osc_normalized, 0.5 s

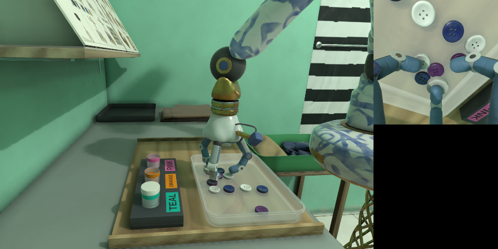R 487 95 825, 1 -1 -100, 99 10 1, 42, tips 0 -29 133, 25 14 132, -24 15 131. Base. Camera 570 592 1092, 0 -96 -28, -100 0 2

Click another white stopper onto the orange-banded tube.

[0.015, -0.017, 0.124, 0.000, 0.000, 0.000, 0.38, 0.000, 0.000, 0.000, 0.000, 0.000, 0.000, -0.006, 0.000, 0.004, 0.000, 0.000, 0.000]
